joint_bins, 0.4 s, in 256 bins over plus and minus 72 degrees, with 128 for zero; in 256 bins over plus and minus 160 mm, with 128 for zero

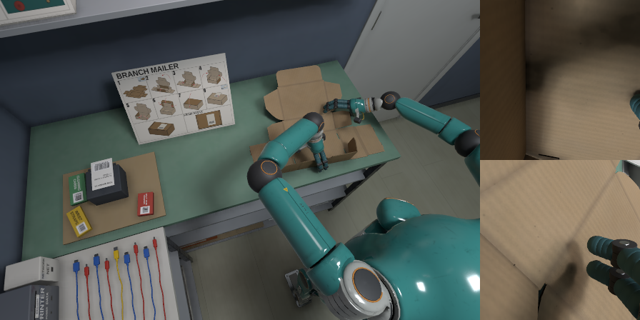R joints 64 46 -58 64 122 -40 -61, 644 -118 45, 39 75 -54, 26 47 84, 46, tips 0 -33 146, 12 30 146, -12 30 147. L joints 89 39 -86 82 105 -64 -123, 477 19 25, -10 -28 -95, 99 0 -11, 115, tips 0 68 145, 12 -64 146, -12 -64 147. Torso joints 486. Base. Camera 93 478 959, 43 -15 -89, -30 -95 1

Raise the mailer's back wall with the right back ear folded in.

127 125 135 124 129 116 104 64 128 129 128 128 128 128 128 128 128 128 128 128 128 128 128 128 225 128 128 128 128 128 128 128 128 128 128 128 128 128
